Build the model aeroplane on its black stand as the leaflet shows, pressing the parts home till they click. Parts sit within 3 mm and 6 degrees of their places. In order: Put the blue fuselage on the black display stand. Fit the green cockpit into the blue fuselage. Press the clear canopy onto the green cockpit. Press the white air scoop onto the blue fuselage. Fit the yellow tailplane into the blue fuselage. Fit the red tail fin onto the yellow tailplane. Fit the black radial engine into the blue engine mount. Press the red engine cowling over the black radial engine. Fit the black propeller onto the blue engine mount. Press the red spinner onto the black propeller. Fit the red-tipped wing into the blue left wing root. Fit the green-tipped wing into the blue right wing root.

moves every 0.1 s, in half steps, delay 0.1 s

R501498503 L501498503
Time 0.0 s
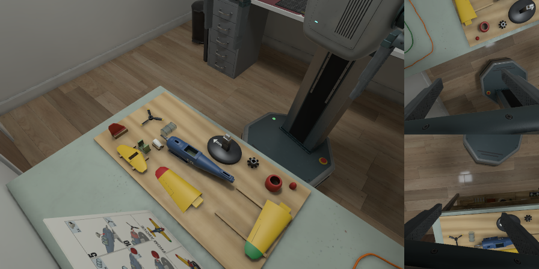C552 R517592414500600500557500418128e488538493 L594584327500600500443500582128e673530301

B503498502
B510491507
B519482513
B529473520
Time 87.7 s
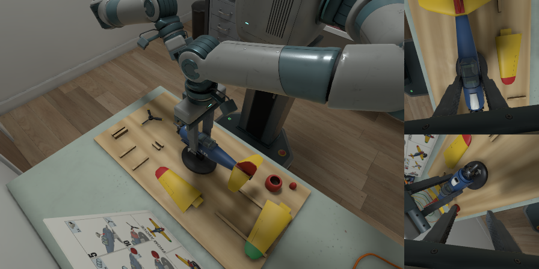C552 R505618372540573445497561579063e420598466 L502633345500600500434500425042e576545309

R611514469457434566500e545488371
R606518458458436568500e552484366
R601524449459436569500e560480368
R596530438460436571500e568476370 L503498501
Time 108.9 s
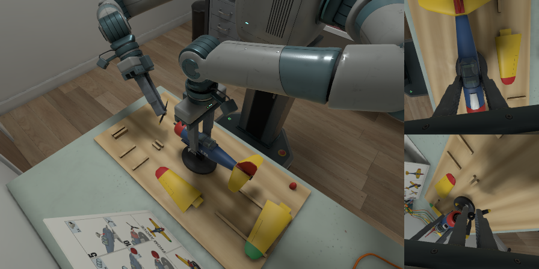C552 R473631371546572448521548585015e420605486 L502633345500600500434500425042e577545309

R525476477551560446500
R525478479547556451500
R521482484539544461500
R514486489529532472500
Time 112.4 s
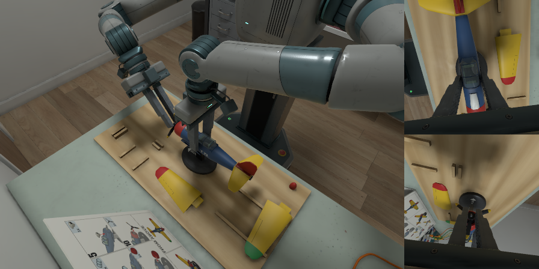C552 R483633362551570450565506576015e422607473 L502633345500600500434500425042e577545309

hold
hold
R504498500
R503498501
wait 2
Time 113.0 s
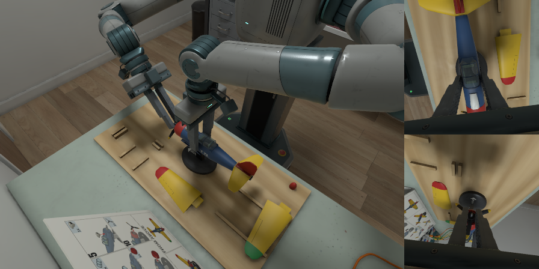C552 R484633361551571451565506576015e422607472 L502633345500600500434500425042e577545309

R503498501500500500512
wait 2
R501498502
hold
R496494505
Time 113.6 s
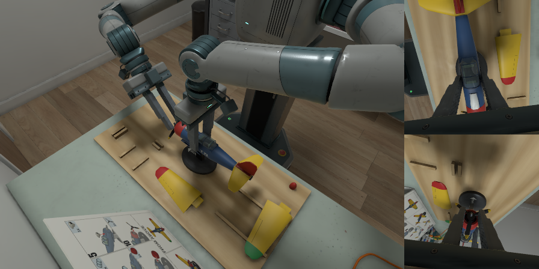C552 R484633361551571451565506576027e422608471 L502633345500600500434500425042e577545309

R492488510
R483476521
R472468530500500500510
R459460540
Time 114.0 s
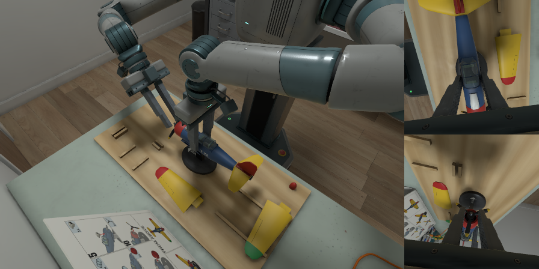C552 R482631363551571451565506576027e422607473 L502633345500600500434500425042e577545309

R453454549498498501500
R459440558493492507500
R477428560486484516500
R528436544473468532500
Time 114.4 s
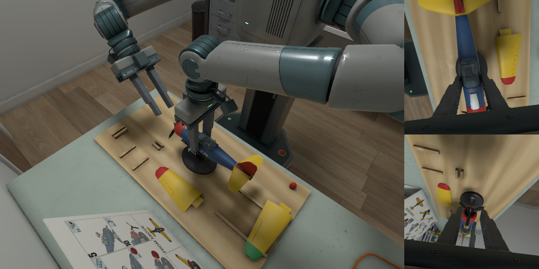C552 R475624370550571450564509577037e419602480 L502633345500600500434500425042e577545309

R582454523461454547500
R626476504454444558500
R649488494453440564500
R654494488452438566500
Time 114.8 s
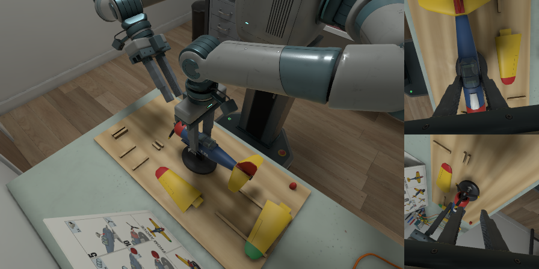C552 R486617374545572447539537584037e418599481 L502633345500600500434500425042e577545309

R657498485452436566500e528496363
R654504477455436567500
R651510469456434569500
R645518456457436570500e567490328
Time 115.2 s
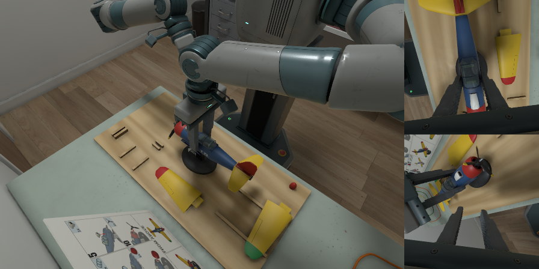C552 R510618371537573443493563577037e421599461 L502633345500600500434500425042e577545309

R642528447460436571500e581484326
R636536434461436573500e589478333
R631546423464436573500e601470339
R626554411465436575500e609468351
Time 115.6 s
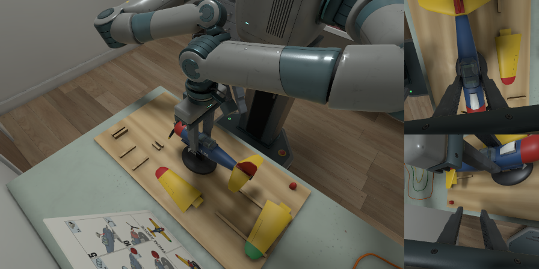C552 R531622362529573439445565552037e433596433 L502633345500600500434500425042e576545309

R622562402467436574500e616462363
R619568397468436576500e623458373
R616570392471436576500e626452383
R609568396474440574500e633448393
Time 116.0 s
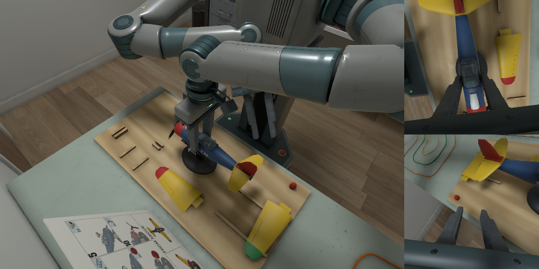C552 R550632347522573435411542517037e451591411 L502633345500600500434500425042e576545309

R601564402476444570500e628446408
R580550422482456557500
R558536443486468540500
R532520468494482523500
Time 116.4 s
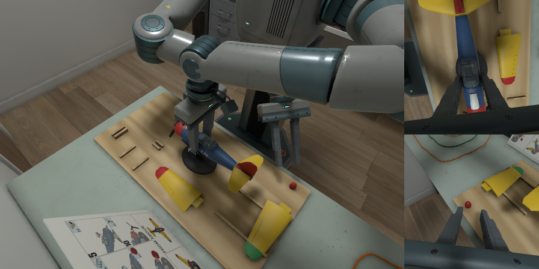C552 R565642332515571431401507486037e472583395 L502632345500600500434500425042e576545309

hold
R504502495
hold
hold
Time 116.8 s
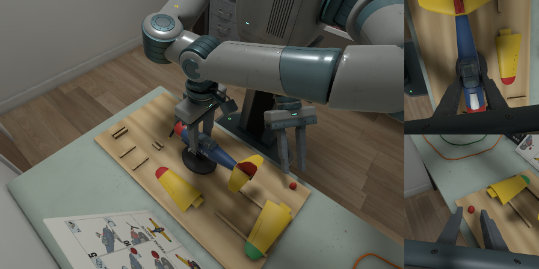C552 R568644329513571431402500481037e478581392 L502633345500600500434500425042e576545309

hold
hold
hold
R498498504
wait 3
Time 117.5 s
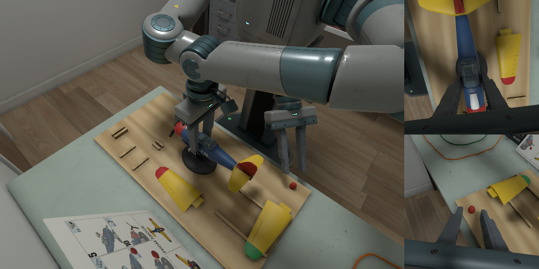C552 R568644329514571431402500481037e478581392 L502633345500600500434500425042e576545309

hold
R501504497
R502510489
R505522478498498501500
R505530468
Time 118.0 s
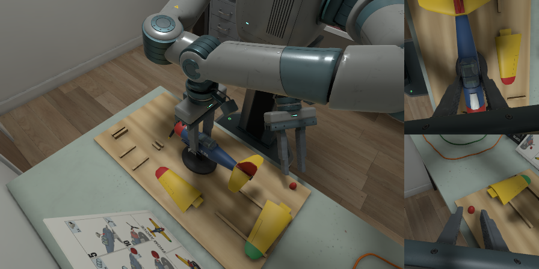C552 R568645328514571431402500481037e478581392 L502633345500600500434500425042e576545309

R506534465
R506534465
R504526473
R505518482e511512498
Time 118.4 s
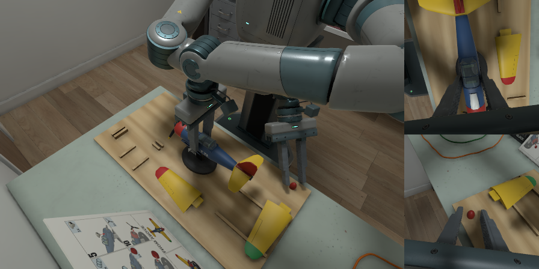C552 R569650323514571431402499480037e480584391 L502633345500600500434500425042e576545309

R503510491e506504498
Re502500499
R500500500
hold
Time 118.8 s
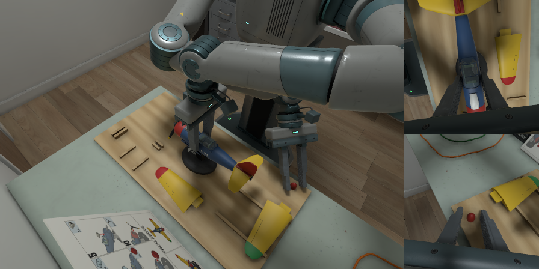C552 R570652321514571431402499480037e481586391 L502633345500600500434500425042e576545309

hold
R499498503499500498462
hold
hold
hold
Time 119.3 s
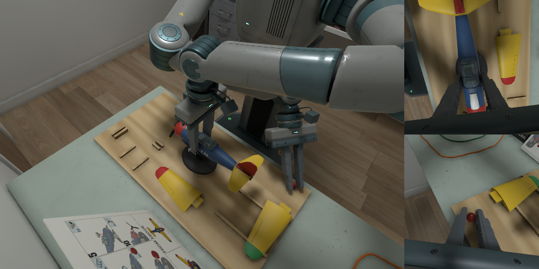C552 R570652321514571431402500480017e481586391 L502633345500600500434500425042e576545309

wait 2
R501490502
R499480503
R498462508501502497500
R492450524502504492500
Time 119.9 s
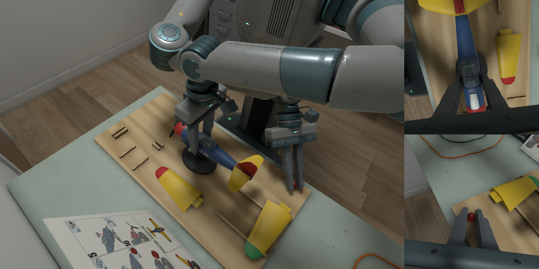C552 R570651321514570430402500480017e481586391 L502633345500600500434500425042e576545309

R476456563507510474500e432504532
R457472606513514458500e393538562
R444490641518518443500e361570595
R437500660521522437500e351598623
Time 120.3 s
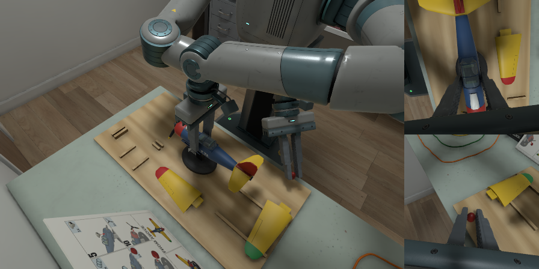C552 R567645328519571432402510484017e473585394 L502632345500600500434500425042e576545309

R434502667523522433500e354606647
R429500667528526432500e360596662 L503498501500500500500
R414486644535536437500e372566659
R397472617547546441500e385522646
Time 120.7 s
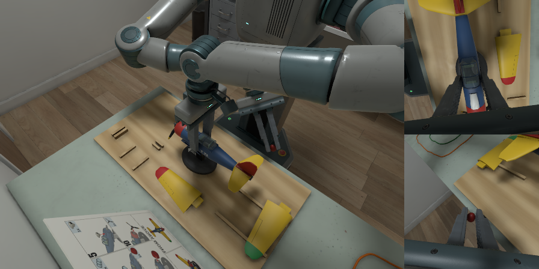C552 R557645352535569437410544498017e451600414 L502633345500600500434500425042e576545309

R382456586556556447500e395478625
R373446565562562453500e406446608
R368436554561568458500e415428598
R365426549560572464500e422420593
